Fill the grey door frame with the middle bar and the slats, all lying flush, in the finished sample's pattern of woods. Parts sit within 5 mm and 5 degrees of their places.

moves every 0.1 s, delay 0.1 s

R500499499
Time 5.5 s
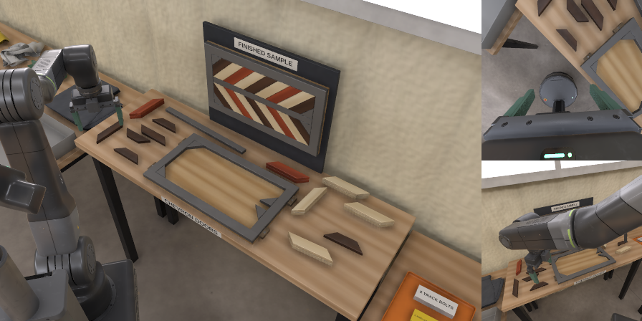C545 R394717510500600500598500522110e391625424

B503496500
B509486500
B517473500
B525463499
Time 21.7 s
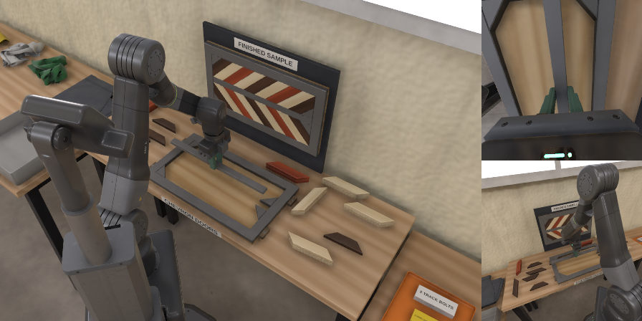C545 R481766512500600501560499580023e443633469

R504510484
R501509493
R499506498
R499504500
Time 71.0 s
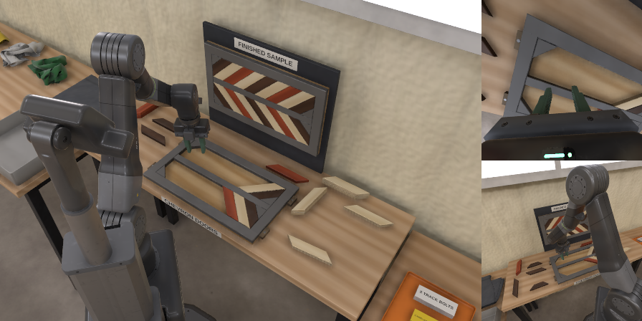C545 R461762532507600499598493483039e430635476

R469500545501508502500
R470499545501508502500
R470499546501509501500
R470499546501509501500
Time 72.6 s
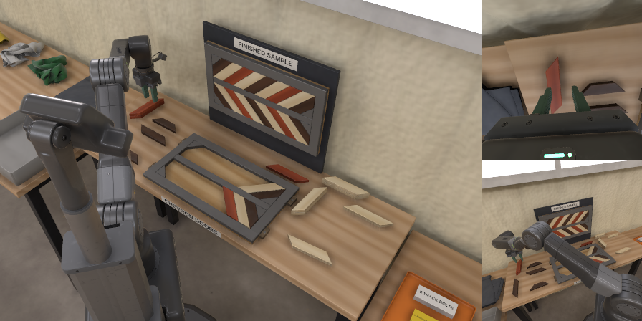C545 R410764608501600499578499437039e407679520

R497511504
R499506500
R500503499
hold
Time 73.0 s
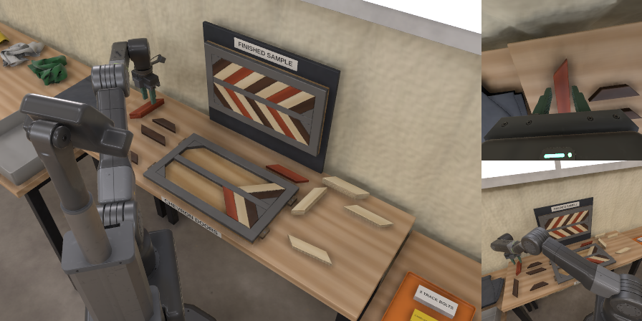C545 R408769611500600499577499436039e406684522

hold
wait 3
R500499498
hold
hold
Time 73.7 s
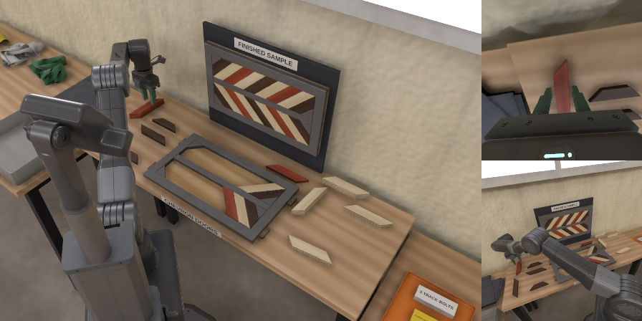C545 R408770611500600500577500436039e406684522

hold
R500503498
R499507498
R499509498
R500507498
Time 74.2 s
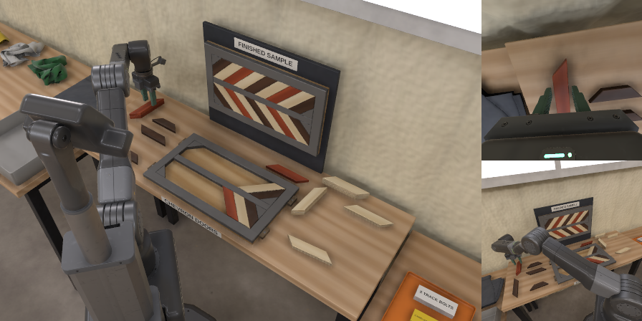C545 R408771611500600500577500436039e406685522

R500504499
hold
R500499499
R500499499500500500481
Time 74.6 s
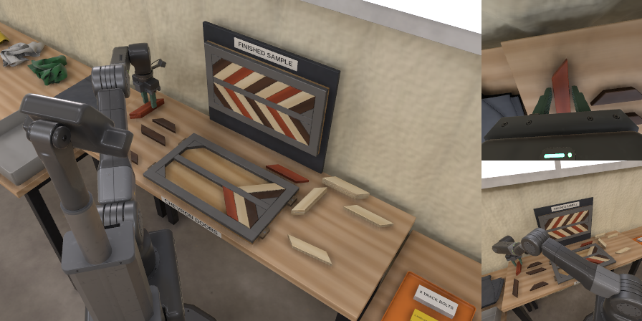C545 R408774611500600500577500436039e406685523

R500499499
hold
hold
R500498499
R500494499
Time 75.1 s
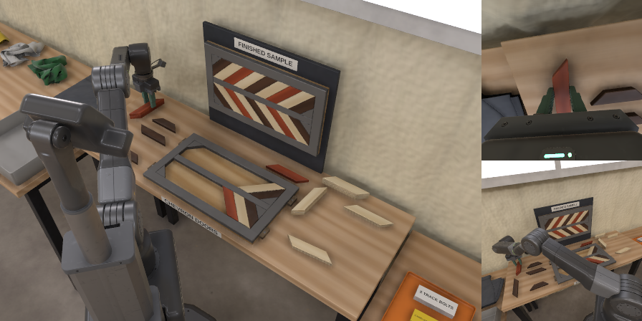C545 R408773611500600499577500436030e406686523

R501487498
R506479492501501500500
R513474485500503500500
R524477474500505500500
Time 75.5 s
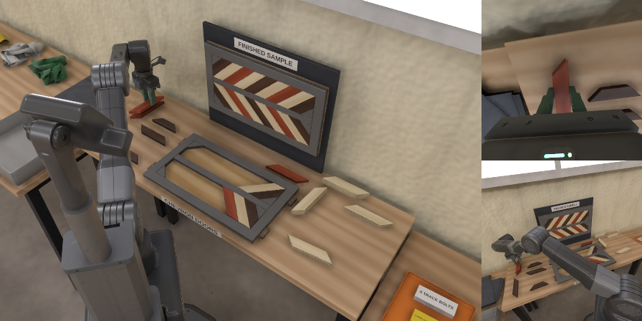C545 R409769610500600500576500435030e407681521

R533486465500507500500
R539493460500508500500
R539497459499508500500
R539499458499508500500
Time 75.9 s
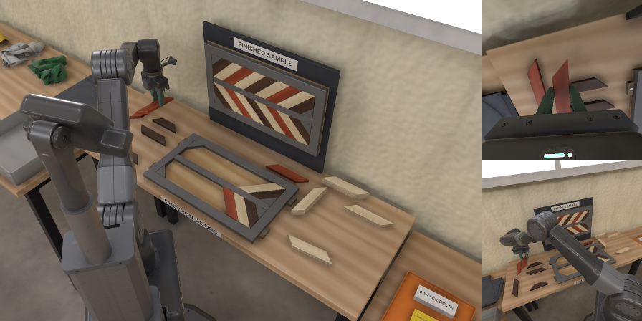C545 R422762596500600501570500428030e414665512

R539499458500508499500
R539499458500508499500
R539499459499508500500
R539499459499508500500
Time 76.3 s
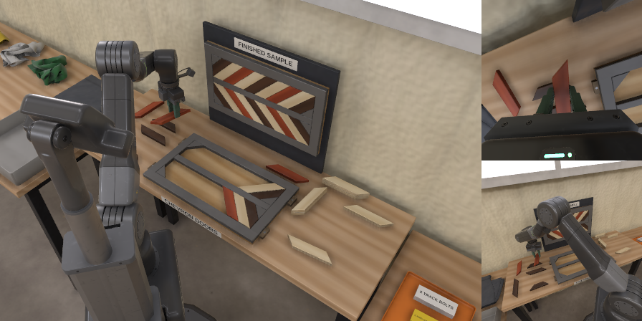C545 R440762579500600500560500420030e422654502

R539499459500507500500
R539499459500507500500
R539499459500508499500
R538499458500508499500
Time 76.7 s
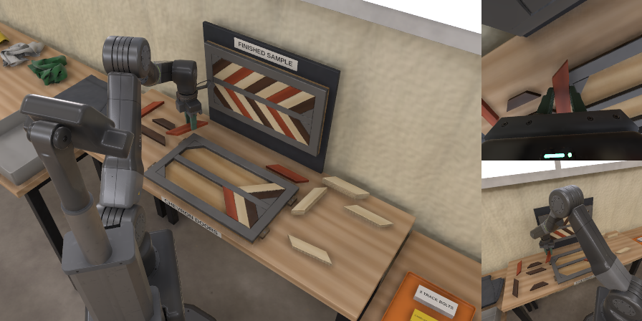C545 R457762562500600500551500414030e431646493

R538498458500508500500
R539499459499508500500
R539499459499508500500
R538499459500508499500
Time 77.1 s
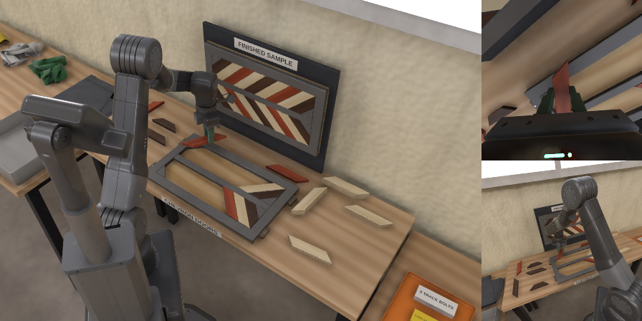C545 R475762544500600500540500408030e440641485

R538498459500508499500
R538499458499508500500
R539500459500508500500
R538500460500508499500
